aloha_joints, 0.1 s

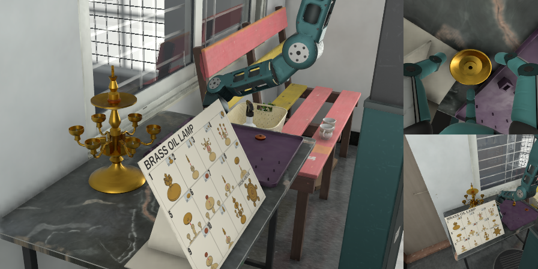R joints -9 4 61 47 -75 69, 335 132 32, -2 9 -100, 21 -97 -9, 97, tips 0 -57 153, 49 28 153, -49 28 152. Torso joints 823. Base. Camera -355 1245 718, 49 -77 -40, -84 -55 3
[-0.153, 0.064, 1.062, 0.828, -1.303, 1.205, 0.66, 0.000, -0.057, 0.153, 0.049, 0.028, 0.153, -0.049, 0.028, 0.152, 0.823, 0.000, 0.000, 0.000]

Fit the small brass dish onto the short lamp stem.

[-0.158, 0.071, 1.020, 0.838, -1.272, 1.176, 0.66, 0.000, -0.057, 0.153, 0.050, 0.029, 0.153, -0.050, 0.029, 0.152, 0.823, 0.000, 0.000, 0.000]
